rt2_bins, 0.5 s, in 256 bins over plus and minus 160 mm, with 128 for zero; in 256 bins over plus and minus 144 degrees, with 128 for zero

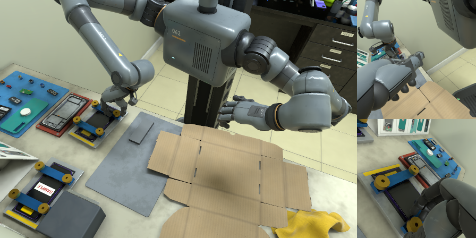R 416 -129 874, -1 0 -100, 46 -89 -1, 29, tips 17 24 124, 26 70 124, 6 70 124, -13 40 67. L 296 288 1003, -20 -11 -97, -12 99 -9, 0, tips 67 -95 79, 27 -81 105, 6 -85 111, -16 -79 106. Camera 755 349 1516, -55 -33 -77, -57 82 5

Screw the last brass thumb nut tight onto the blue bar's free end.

0 126 128 128 129 128 180 181 128 130 128 128 128 128 128 127 128 128 128 128 128 128 128 128 128 128 255 128 128 128 128 128 128 128 128 128 128 128 128
